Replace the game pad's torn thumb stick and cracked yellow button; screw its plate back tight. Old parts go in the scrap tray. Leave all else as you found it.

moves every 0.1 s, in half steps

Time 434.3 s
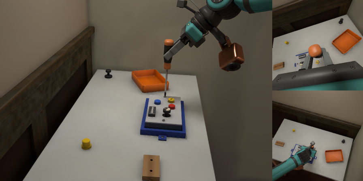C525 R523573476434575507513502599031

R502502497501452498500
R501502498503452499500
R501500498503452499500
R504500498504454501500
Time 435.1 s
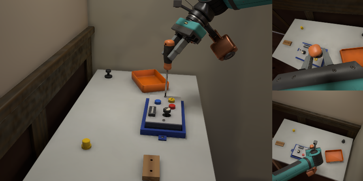C525 R523573476441574469456502590031

R504500498503458499500
R504500498504466501500
hold
R503500499504492498500
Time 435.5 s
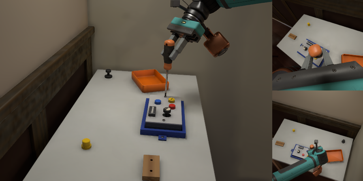C525 R524573475447574459440502580031

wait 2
R502500501504500498500
hold
R501500498504504498500
R501498498504510498500
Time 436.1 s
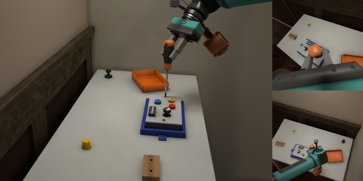C525 R524573475447574459441502581031

R499498497504514498500
R499498497503514499500
R499498497503510499500
R502496497
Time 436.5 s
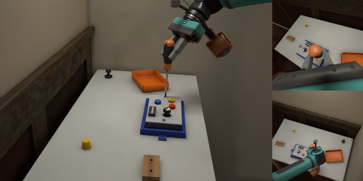C525 R523573475444575464447501585031

R501486498
R501472496
R499456480500492500500
R497448457500484500500
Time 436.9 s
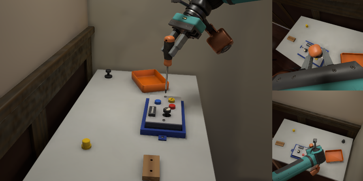C525 R523569474445575463445501584031

R496456430500472500500
R494472409498462499500
R493484396497456501500
R493490392497454501500
